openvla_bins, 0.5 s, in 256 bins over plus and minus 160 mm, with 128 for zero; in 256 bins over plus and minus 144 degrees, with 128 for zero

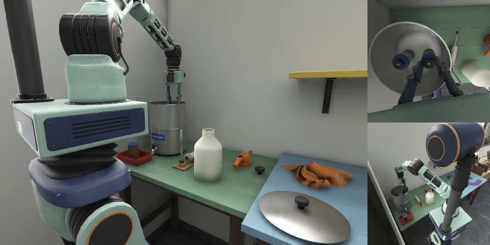R -53 -89 1058, 1 98 21, 93 7 -36, 38. Base. Camera 388, -1 -98 -20

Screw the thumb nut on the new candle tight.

129 127 128 128 87 119 70 128 128 128
